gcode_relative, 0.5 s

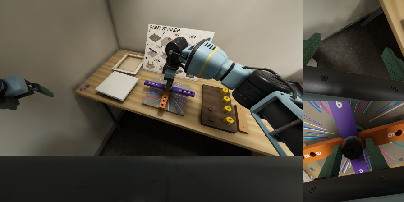R 592 -102 90, 1 1 -100, -93 38 0, 44. L 404 461 191, 38 22 -90, 51 -86 0, 110. Base. Head 0 53. Camera 163 0 505, 60 0 -80, 0 -100 0

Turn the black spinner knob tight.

T1 G91 G1 X1.5 Y-0.7 Z-0.4 A0.0 B0.0 C43.2 S43.7
